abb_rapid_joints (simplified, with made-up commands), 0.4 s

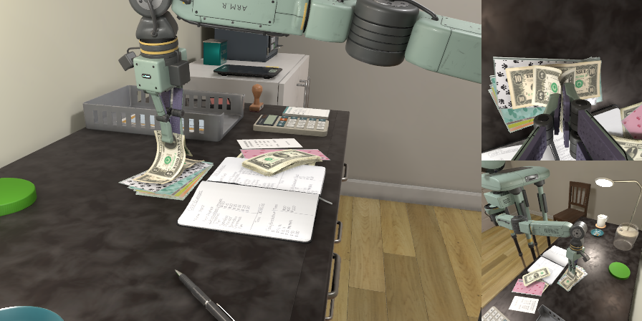R joints -79 101 -99 29 -86 100 28, 231 701 85, 18 -2 -98, 96 -20 18, 2. Torso joints 548. Camera -564 326 336, 91 27 -33, 30 -95 3
MoveAbsJ [-78.6,101.5,-99.0,29.3,-86.4,99.5,27.8], v10, fine, tool0;
g_MoveTo 1.6;
Set_torso [548.1];

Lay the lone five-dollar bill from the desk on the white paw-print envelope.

MoveAbsJ [-77.1,98.5,-100.7,30.4,-87.9,98.2,27.2], v150, fine, tool0;
g_MoveTo 4.5;
